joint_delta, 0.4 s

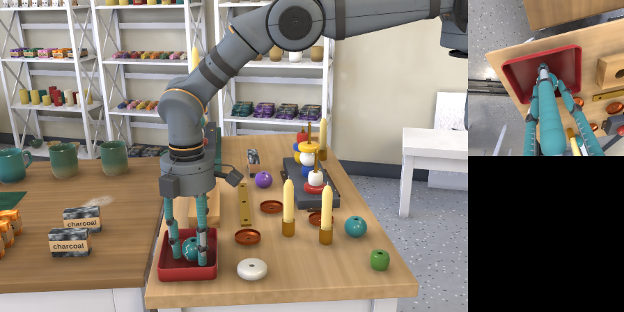R joints -45 1 87 47 -14 54 -51, 518 442 21, -1 0 -100, 98 -18 -1, 52. Torso joints 874. Base. Camera -155 914 519, 71 -61 -35, -66 -75 -3

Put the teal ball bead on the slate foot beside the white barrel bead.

R500500491511501497501505 B500500500
